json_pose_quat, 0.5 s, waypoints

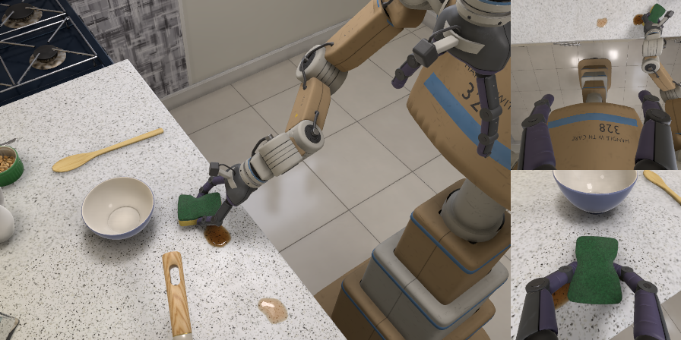R 502 -338 929, 63 -33 -70, -47 -88 0, 42, tips 0 -32 145, 0 27 147. L 282 -27 1367, 0 0 -100, 0 -100 0, 126, tips 0 75 146, 0 -74 147. Camera 733 207 1805, -35 -51 -79, -83 56 1
{"right": {"position": [0.502, -0.338, 0.929], "rotation": [0.093, 0.896, -0.222, 0.373], "gripper": 0.042, "thumb": [0.000, -0.032, 0.145], "index": [0.000, 0.027, 0.147]}, "left": {"position": [0.282, -0.027, 1.367], "rotation": [0.001, -1.000, 0.000, 0.001], "gripper": 0.126, "thumb": [0.000, 0.075, 0.146], "index": [0.000, -0.074, 0.147]}}

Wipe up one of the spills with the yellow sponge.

{"right": {"position": [0.502, -0.313, 0.927], "rotation": [0.069, 0.908, -0.165, 0.378], "gripper": 0.027, "thumb": [0.000, -0.027, 0.145], "index": [0.000, 0.019, 0.145]}, "left": {"position": [0.283, -0.027, 1.367]}}
